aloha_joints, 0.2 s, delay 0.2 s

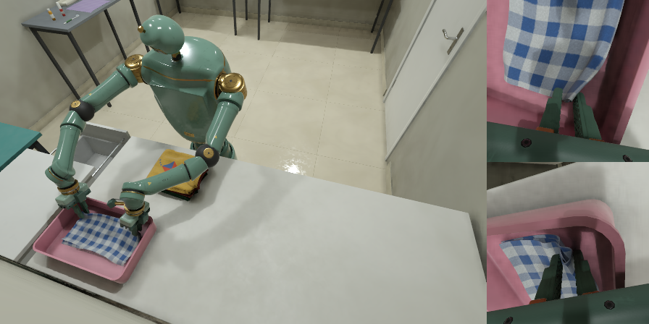R joints 91 24 -93 52 107 -70 -47, 704 -198 37, 29 17 -94, -95 -6 -31, 17. L joints 79 7 -65 52 80 -89 -21, 687 63 40, 31 -12 -94, -95 -5 -31, 17. Torso joints 262. Base. Camera 895 631 964, -57 -26 -78, -37 93 -3
[1.387, 0.118, -1.142, 0.906, 1.388, -1.551, -0.373, 0.15, 1.593, 0.418, -1.621, 0.909, 1.863, -1.221, -0.826, 0.15, 0.262, 0.000, 0.000, 0.000]

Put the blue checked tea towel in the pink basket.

[1.415, 0.096, -1.116, 0.859, 1.481, -1.649, -0.367, 0.15, 1.614, 0.389, -1.606, 0.847, 1.960, -1.350, -0.824, 0.15, 0.262, 0.000, 0.000, 0.000]
